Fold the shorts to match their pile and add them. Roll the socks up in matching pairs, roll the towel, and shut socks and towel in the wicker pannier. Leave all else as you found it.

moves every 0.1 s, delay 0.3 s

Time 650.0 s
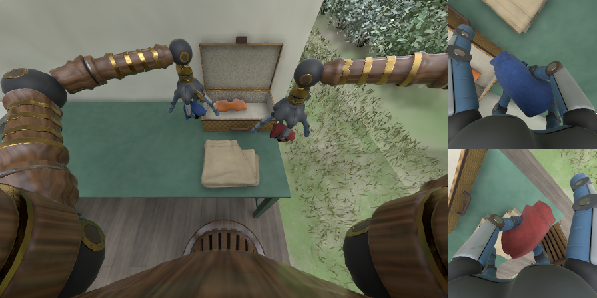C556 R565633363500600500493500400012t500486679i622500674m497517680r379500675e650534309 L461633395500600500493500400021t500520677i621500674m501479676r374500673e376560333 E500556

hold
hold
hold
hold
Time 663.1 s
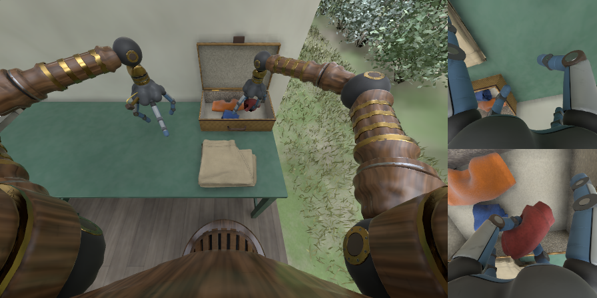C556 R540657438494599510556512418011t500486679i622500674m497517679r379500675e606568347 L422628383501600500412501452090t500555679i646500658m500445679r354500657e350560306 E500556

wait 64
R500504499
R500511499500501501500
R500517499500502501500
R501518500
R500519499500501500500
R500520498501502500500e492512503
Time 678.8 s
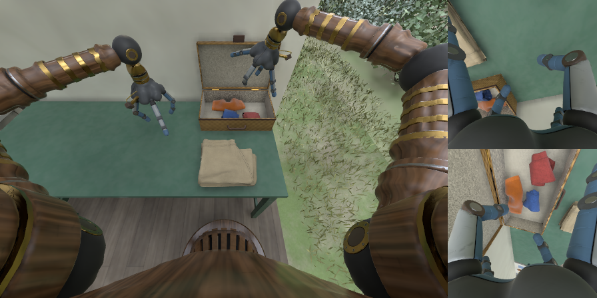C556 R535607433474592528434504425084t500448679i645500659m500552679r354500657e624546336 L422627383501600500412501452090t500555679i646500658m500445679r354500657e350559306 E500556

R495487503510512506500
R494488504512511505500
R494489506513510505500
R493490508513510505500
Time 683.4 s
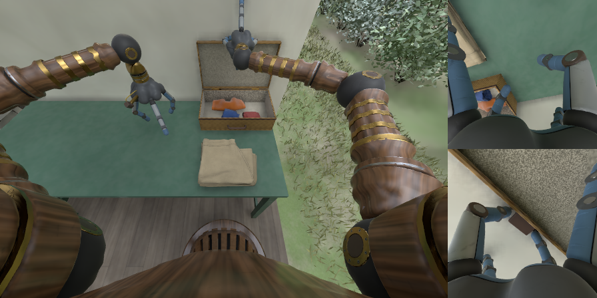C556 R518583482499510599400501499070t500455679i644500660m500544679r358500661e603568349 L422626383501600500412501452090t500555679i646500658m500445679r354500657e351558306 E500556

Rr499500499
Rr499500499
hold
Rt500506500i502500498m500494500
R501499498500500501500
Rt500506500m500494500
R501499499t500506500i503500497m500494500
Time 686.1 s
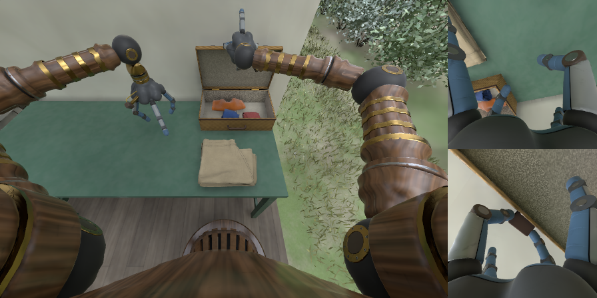C556 R519584466499524597400500499054t500463678i616500677m500537678r380500676e610563345 L422627383501600500412501452090t500555679i646500658m500445679r354500657e351559306 E500556

R500508471492500500500e505495497
R500509472492500500500
R500510472492500500500
R500511473492500500500
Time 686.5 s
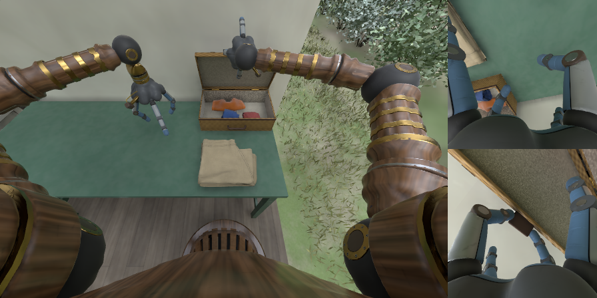C556 R519587453499535594400500499054t500463678i616500677m500536678r382500676e614560343 L422627383501600500412501452090t500555679i646500658m500445679r354500657e351559306 E500556

R500513473492500500500
R500514474492500500500e502501499
R500514475492500500500e502501499
R499516476492500500500e502501499
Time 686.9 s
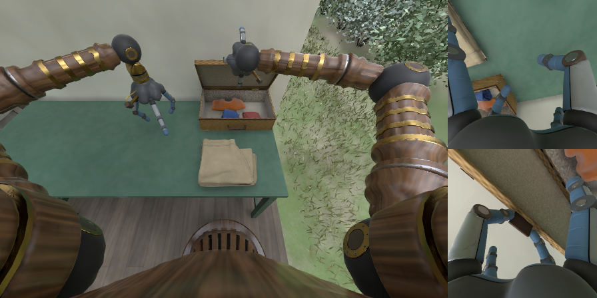C556 R519592441499545589400500499054t500463678i616500677m500536678r382500677e617559342 L422626383501600500412501452090t500555679i646500658m500445679r354500657e351558306 E500556

R499517476492500500500
R499518477492500500500
R499518479492500500500
R500520479492500500500
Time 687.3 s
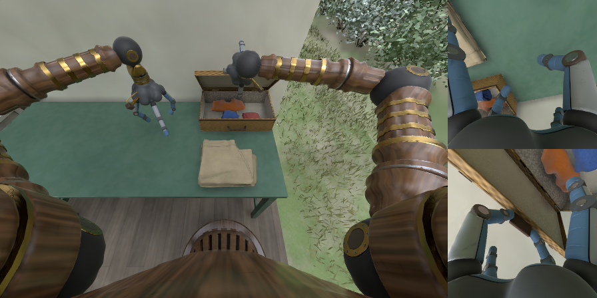C556 R519600430499555583400500499054t500463678i616500677m500536678r382500677e619560341 L422627383501600500412501452090t500555679i646500658m500445679r354500657e350559306 E500556

R500520480492500500500
R499521481492500500500
R499523481492500500500e498508501
R499523482492500500500e498508501
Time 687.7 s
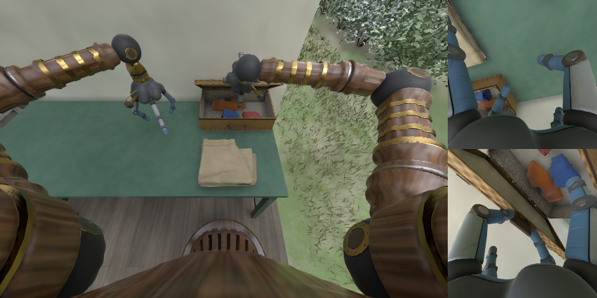C556 R519608421499564577400500499054t500462678i616500677m500536678r382500677e620562340 L422626383501600500412501452090t500555679i646500658m500445679r354500657e350558306 E500556

R499523484492500501500e500509500
R499524485492500501500e499513500
R500524487492500500500e497513501
R500522489493499500500t500517493m499479491r501500500e496511501
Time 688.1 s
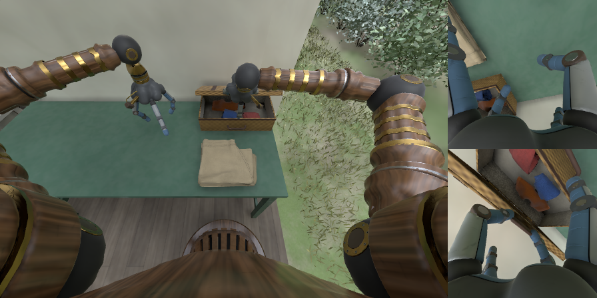C556 R519620414500573569400500499054t500462678i616500677m500536678r382500677e620566340 L422627383500600500412501452090t500555679i646500658m500445679r354500657e350559306 E500556

R500522490493500500500
R500520492494500500500
R500520493494500500500r501500500
R500518494495500500500
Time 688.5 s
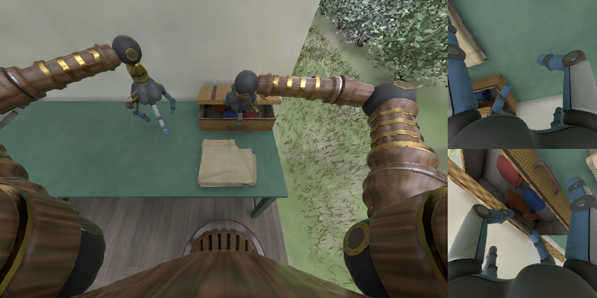C556 R519631408499580560400500499054t500462678i616500677m500536678r383500677e620571340 L422627383501600500412501452090t500555679i646500658m500445679r354500657e350559306 E500556

R500517494495500501500
R500516495495500501500
R500514496496500500500e495506502
R500512497497500500500e496503502
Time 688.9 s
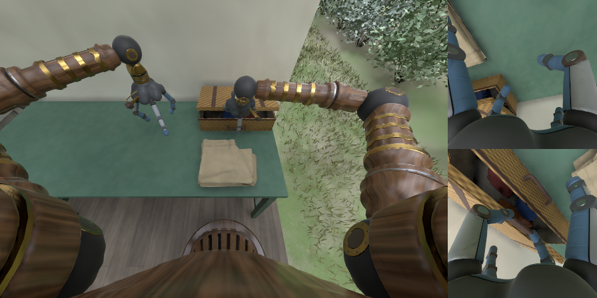C556 R519640405500585553400500499054t500462678i616500677m500536678r384500677e620576340 L422627383501600500412501452090t500555679i646500658m500445679r354500657e351559306 E500556

R500510497497500500500
R500508497497500500500
R500507498
R500504498498500501500
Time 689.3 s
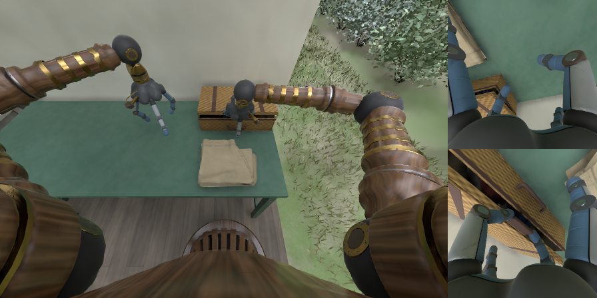C556 R519647404500588548400500499054t500462678i616500677m499536678r384500677e619578340 L422627383501600500412501452090t500555679i646500658m500445679r354500657e351558306 E500556

hold
Rm502479491
hold
hold
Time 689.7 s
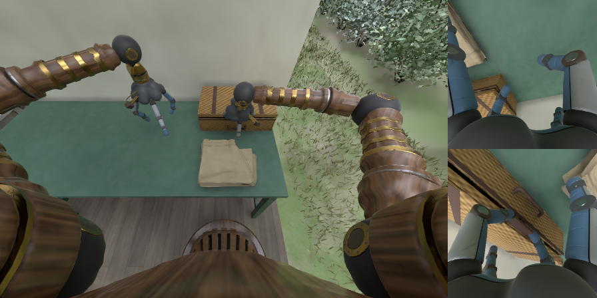C556 R519650404499589545400500499054t500462678i616500677m499536678r384500677e619580340 L422627383501600500412501452090t500555679i646500658m500445679r354500657e351558306 E500556

R499499499
R499501499500501500500
R499502499
R499502499
R499501499499500500500
R500501499
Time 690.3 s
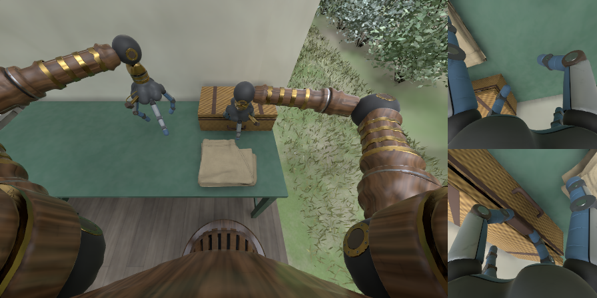C556 R519651404500590545400500499054t500462679i616500677m500536678r384500677e618580340 L422627383501600500412501452090t500555679i646500658m500445679r354500657e350558306 E500556

R500501499
R500502499
R499501499499500500500
R499501499
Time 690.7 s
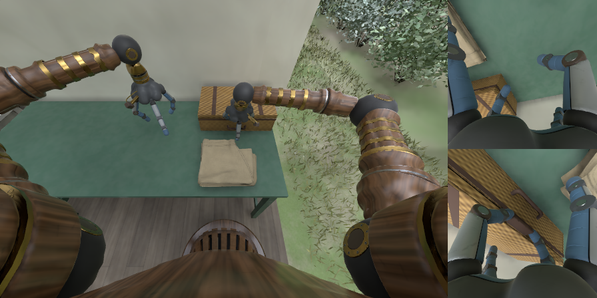C556 R519652404500590544400500500054t500462679i616500677m500536678r384500677e618581340 L422627383501600500412501452090t500555679i646500658m500445679r354500657e350558306 E500556

R499501499
R500501499
R500502499499500500500
R500503499
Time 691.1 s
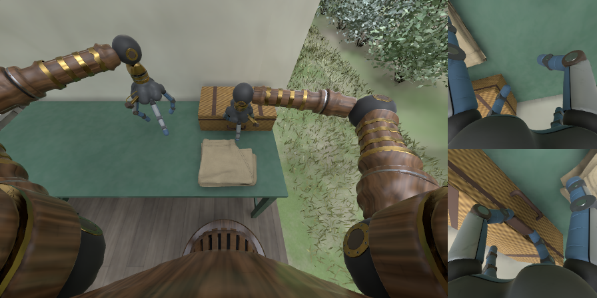C556 R519654404500590543400500500054t500462679i616500677m500536678r384500677e617582340 L422627383501600500412501452090t500555679i646500658m500445679r354500657e350559306 E500556

R500504499
R500499499
hold
hold
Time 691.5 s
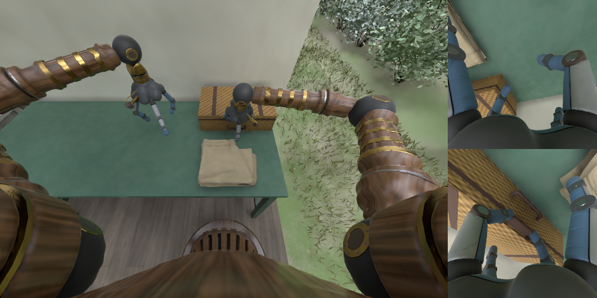C556 R519654404500591542400500499054t500462679i616500677m499535678r384500677e617582341 L422627383501600500412501452090t500555679i646500658m500445679r354500657e351559306 E500556

hold
hold
hold
Rt500510496m501489495
Rt500501500m500499500
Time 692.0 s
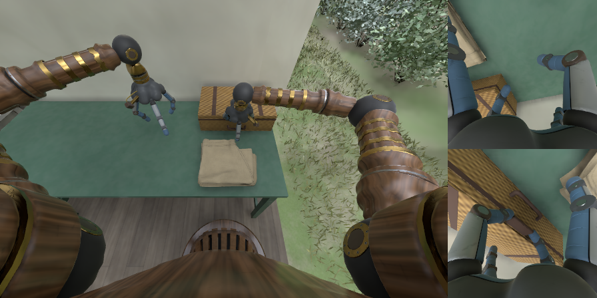C556 R519654404500591542400500500054t500462679i616500677m499535678r384500677e617582340 L422627383501600500412501452090t500555679i646500658m500445679r354500657e351559306 E500556

Rt500499500m500501500
Rt500499500m500501500
Rt500499500m500502500
Rt500498499m500503500
Rt500493499i511500494m500509500r489500494
Rt500485499i517500491m501514500r483500491
Rt500483500i520500489m501518500r483500490
Rt500483500i516500489m501519500r484500490
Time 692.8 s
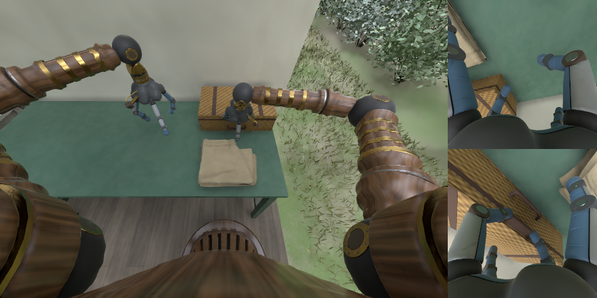C556 R519654404500591542400500500060t500458679i616500677m499538679r384500677e617582340 L422627383501600500412501452090t500555679i646500658m500445679r354500657e351559306 E500556

Rt500484500i510500492m500519500r487500490
Rt500490500r489500492
Rm500508500r493500494
hold
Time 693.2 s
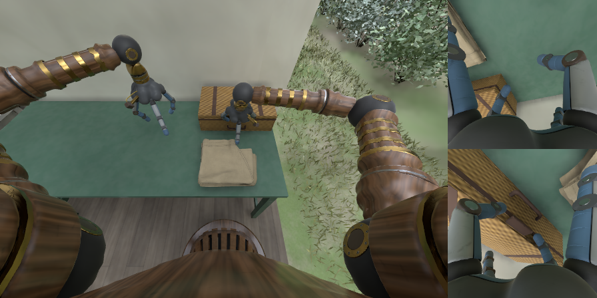C556 R519654404500591542400500500096t500440679i636500666m500556679r366500667e617582340 L422627383501600500412501452090t500555679i646500658m500445679r354500657e351559306 E500556

Ri505500496
hold
R500498499i505500495r497500497
R500497498i505500496r497500497
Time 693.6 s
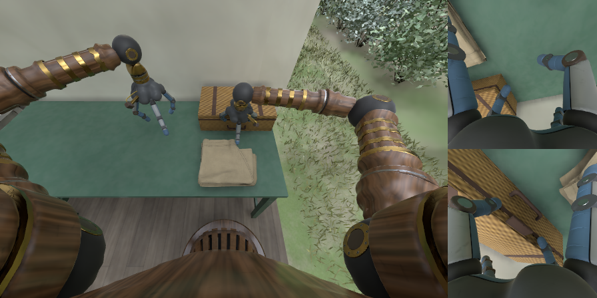C556 R519654404500591542400500500119t500431679i637500665m500569679r356500660e617582340 L422627383501600500412501452090t500555679i646500658m500445679r354500657e351559306 E500556

R501496497i505500496r497500497
R501493496r497500497
R501489494i505500496r494500495
R501484492i503500497
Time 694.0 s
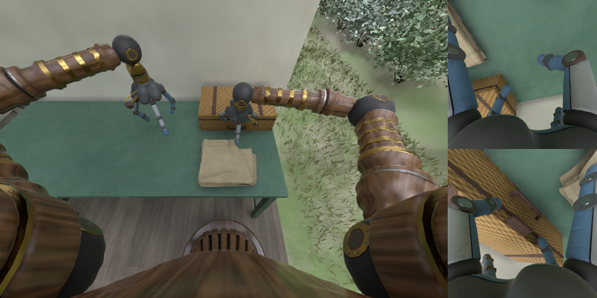C556 R518653403500591542400500500119t500430679i639500664m500569679r359500662e617582341 L422627383501600500412501452090t500555679i646500658m500445679r354500657e351559306 E500556

R501478489r493500493
R501470486i502500498r497500497
R503467484498500500500i504500496r498500498e504483500
R509469484495500500500i504500496r496500496e507481498
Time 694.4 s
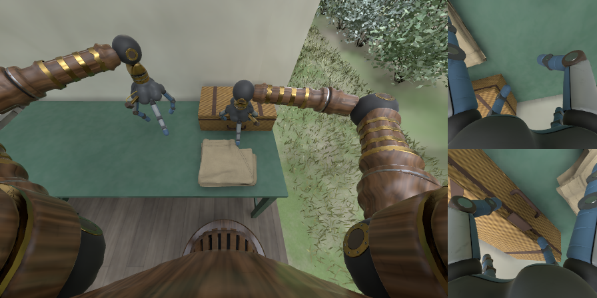C556 R519649401500591542400500499119t500430679i644500659m500569679r357500660e618580340 L422627383501600500412501452090t500555679i646500658m500445679r354500657e351559306 E500556

R519472487493500500500e514483493
R529475488493500500500r496500496e522486487
R537478489493500501500i504500496r496500496
R541480489492500501500
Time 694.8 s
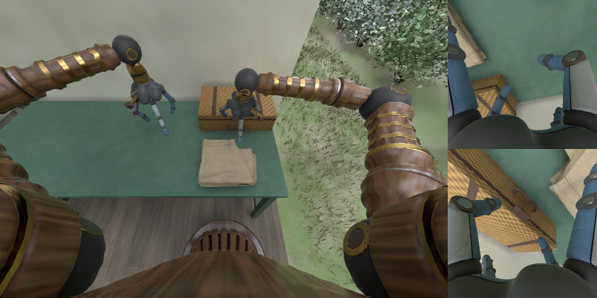C556 R520636395500592539400500500119t500430679i643500660m500569679r357500660e621573340 L422627383501600500412501452090t500555679i646500658m500445679r354500657e351559306 E500556

R542482488492500500500
R539486487493500500500e523493480
R536489485493500500500e523494479
R535490484494500500500e521496479
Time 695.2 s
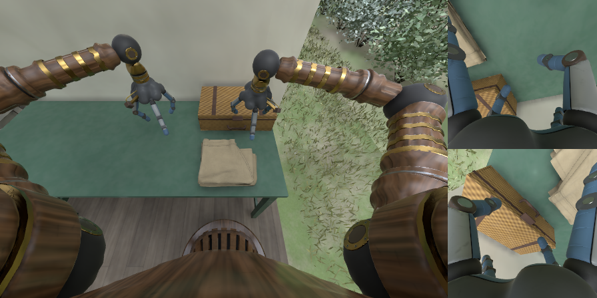C556 R532627391499595531400500499119t500430679i643500660m500569679r357500660e632567332 L422626383501600500412501452090t500555679i646500658m500445679r354500657e351558306 E500556

R536491484494500500500e520497479 Le502499503
R537494483494500500500e519498478
R537494483494500499500
R537495482494501499500
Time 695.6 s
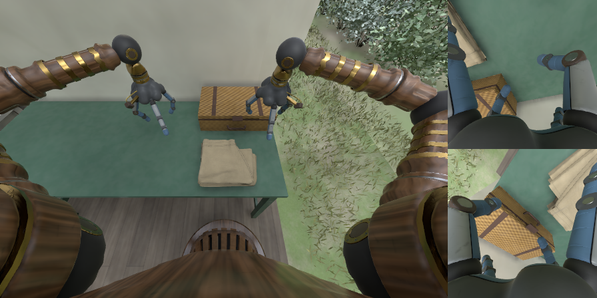C556 R549621385499598521400499499119t500430679i643500660m500569679r357500660e643565322 L422627383501600500412501452090t500555679i646500658m500445679r354500657e350558306 E500556

R530497485495501500500
R515499492497500500500
hold
hold
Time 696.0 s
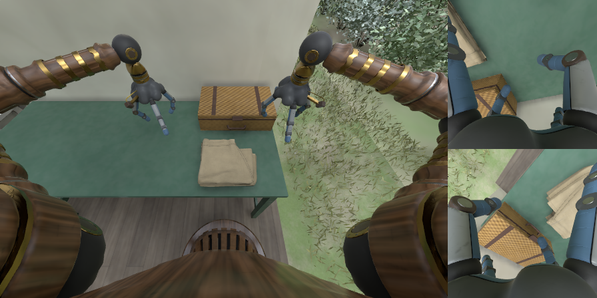C556 R567618377500599512400500499119t500430679i643500660m500569679r357500660e653564311 L422626383501600500412501452090t500555679i646500658m500445679r354500657e350558306 E500556

R499499499
hold
hold
hold
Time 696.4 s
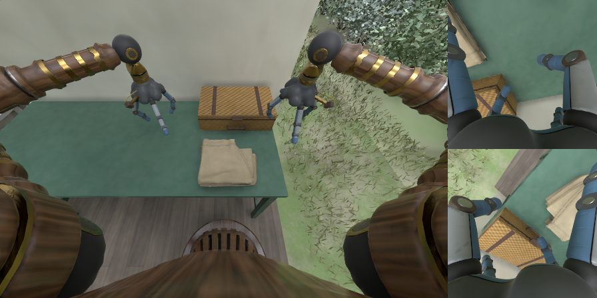C556 R570618376499600509400499499119t500430679i643500660m500569679r357500660e655564309 L422626384500600500412501452090t500555679i646500658m500445679r354500657e350558306 E500556

hold
hold
hold
hold
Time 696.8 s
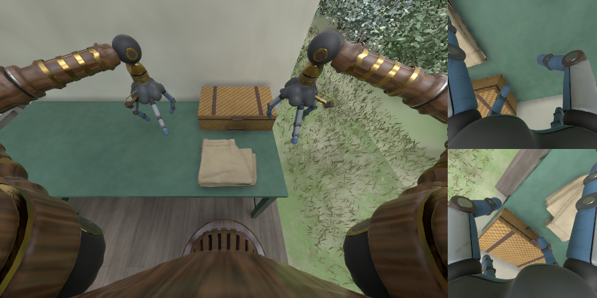C556 R570618376500600509400500499119t500430679i643500660m500569679r357500660e655564309 L422626384500600500412501452090t500555679i646500658m500445679r354500657e350558306 E500556

hold
hold
hold
hold
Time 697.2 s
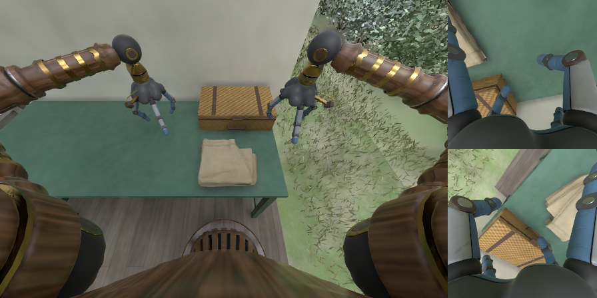C556 R570618376500600509400500499119t500430679i643500660m500569679r357500660e655564309 L422626384500600500412501452090t500555679i646500658m500445679r354500657e350558306 E500556

hold
hold
hold
hold
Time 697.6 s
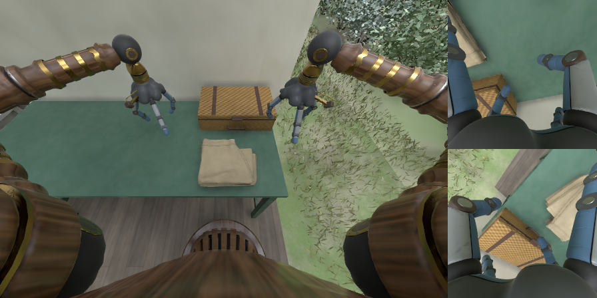C556 R570618376500600509400500499119t500430679i643500660m500569679r357500660e655564309 L422626384500600500412501452090t500555679i646500658m500445679r354500657e350558306 E500556

done
